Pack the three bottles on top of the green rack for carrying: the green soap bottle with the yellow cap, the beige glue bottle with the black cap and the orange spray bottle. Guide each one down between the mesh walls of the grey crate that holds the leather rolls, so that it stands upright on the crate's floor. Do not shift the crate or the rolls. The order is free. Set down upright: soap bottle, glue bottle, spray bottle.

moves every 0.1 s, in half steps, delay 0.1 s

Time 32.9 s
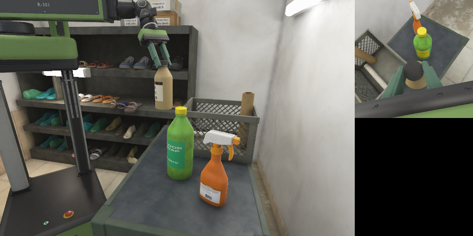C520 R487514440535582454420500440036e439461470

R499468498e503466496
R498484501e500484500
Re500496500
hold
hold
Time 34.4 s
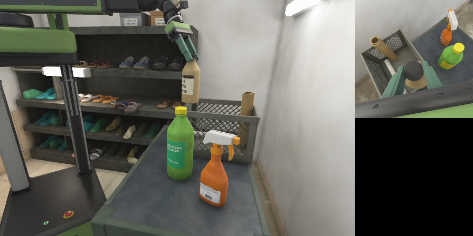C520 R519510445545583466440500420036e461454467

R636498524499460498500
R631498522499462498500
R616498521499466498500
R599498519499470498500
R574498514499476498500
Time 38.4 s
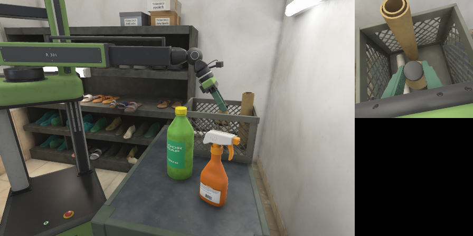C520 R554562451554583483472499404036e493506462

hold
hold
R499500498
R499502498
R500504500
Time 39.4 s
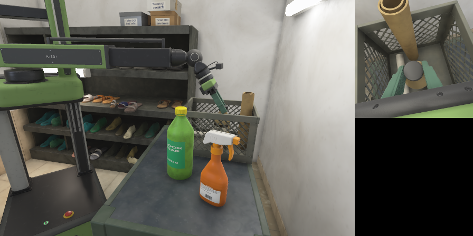C520 R554563451554583483472499404036e493508462

R500512500e497514499
R502498499e500498500
Re503494501
hold
hold
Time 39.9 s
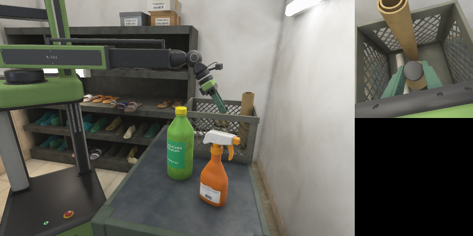C520 R554564451554583483472499404036e492508462

R500498500
R500500500500500500521
hold
hold
hold
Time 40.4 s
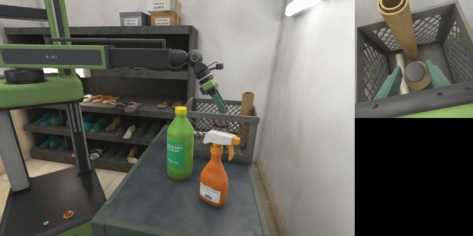C520 R554564451554583483472499404057e493508462

hold
hold
R500498500
R500490500e498490501
R500474500e498476501
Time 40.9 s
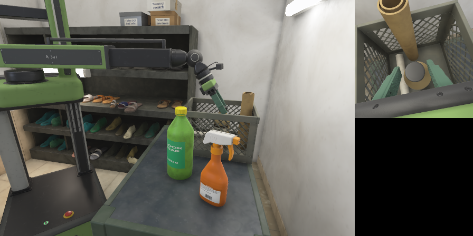C520 R554564451554583483472499404057e493508462

R500456500e496458502
R500438500e494446501
R500428500e490442503
R500426500e489440501
R500430500e494440501
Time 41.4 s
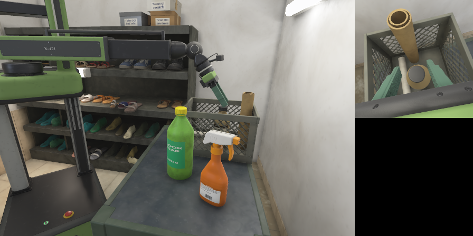C520 R554554451555582483472499404057e492500463

R500432500e496440500
R500432500e497440499
R500436500e500440500
R500446500e508440498
R500462500e508458498
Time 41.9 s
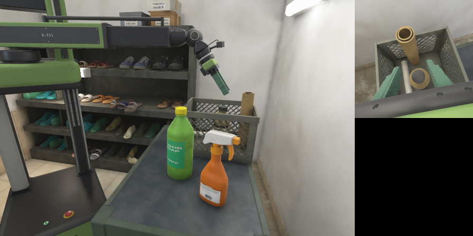C520 R554541451555582483472499404057e492488463

hold
hold
hold
R498500496500500500504
R488500482
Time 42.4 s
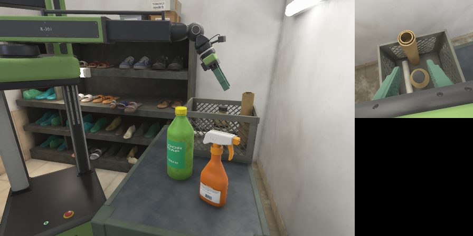C520 R554538451554583483472499404059e493482463

R475500463500502500505
R456500440
R438498420499504498505
R422498403499504498500
R411498396501504497505
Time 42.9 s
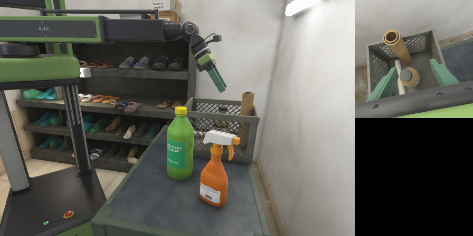C520 R546537441554582482471499404071e487482456

R406500394502504499500
R401500394500506500504
R397500399500506500500
R393500404499506498500
R388498408499506498500
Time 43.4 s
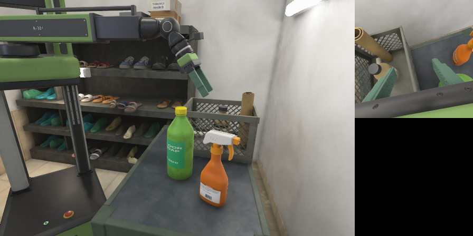C520 R527537420554582481468500405080e468482439

R386500412
R393498421500506500500
R405498434
R426500452
R445500466498504501500
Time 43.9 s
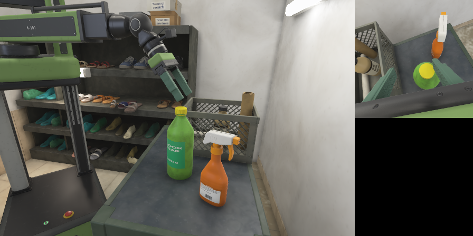C520 R505537403555581480465500406080e446482426

R469500481
hold
hold
hold
hold
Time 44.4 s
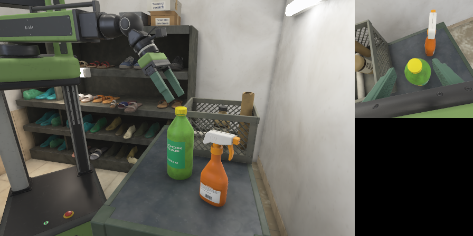C520 R500537400554581478463500407080e440482423

R500502500
R500512500e499510498
R500528500e499528498
R500548500e501544497
R500560500e503554496
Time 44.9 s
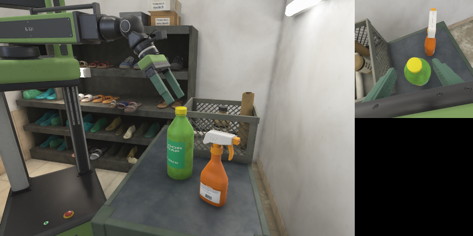C520 R500539400554581478463500407080e440484423

R500562500e501558497
R500554500e497554499
R500536500e497538499
hold
hold
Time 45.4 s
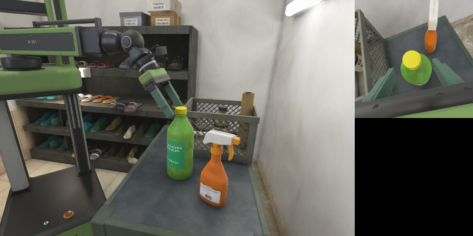C520 R500550400554581478463500407080e440495423

hold
R507500496500500500491
R515500494500500500483
R525500491
R527500490500500500491
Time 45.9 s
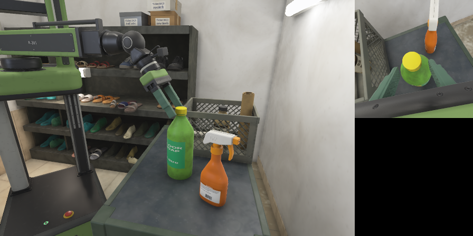C520 R501550399554581478463500407063e441495423

R525500491
R520500491
hold
hold
hold
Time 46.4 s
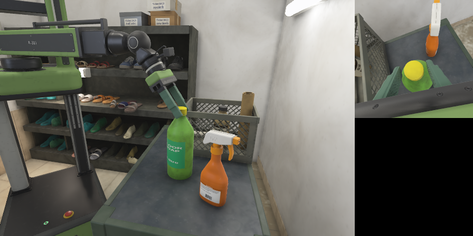C520 R505550398554581478463500407055e446495421

R500500500500500500460
R500500500500500500460
R500500500500500500460
R500500500500500500461
hold
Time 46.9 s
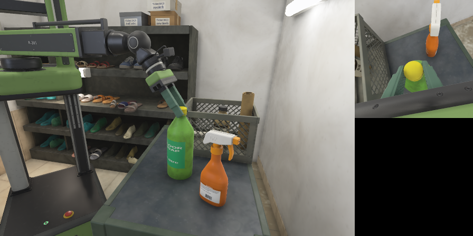C520 R505550398554581478463500407037e446495421

hold
hold
hold
R500498500
R500490500e499490498
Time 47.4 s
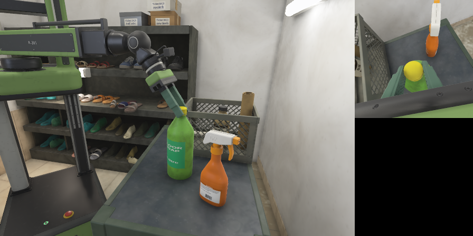C520 R505550398554581478463500407036e446495421

R500478500e501478497
R500464500e501464497
R500450500e497454499
R498436501e492446502
R498424501e487442505
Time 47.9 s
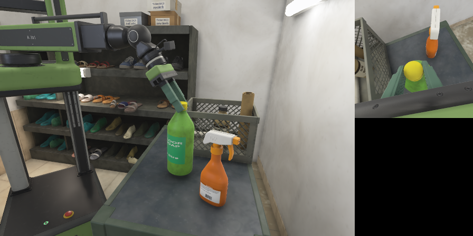C520 R506544398554582479463500407036e446491421

R498422501e487440505
R498426501e492440502
R498428501e494440501
R498430501e496440500
R498428501e494440501
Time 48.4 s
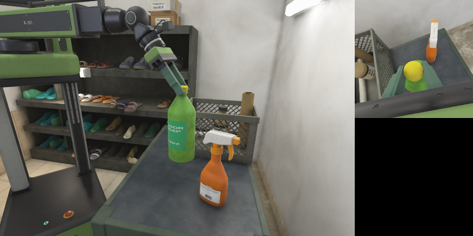C520 R505531398555580478463500407036e445478422

R498428501e496440500
R498428501502500504500e496440500
R498430501e496440500
R498432501e497440499
R498430501e497440499
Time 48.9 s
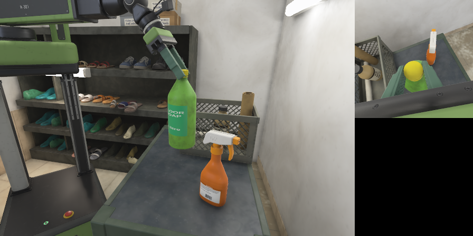C520 R505518398556580478463500407036e445466422

R498428501e496440500
R498428501e496440500
R498428501e497440499
R500430500e497440499
R499430498e497440499
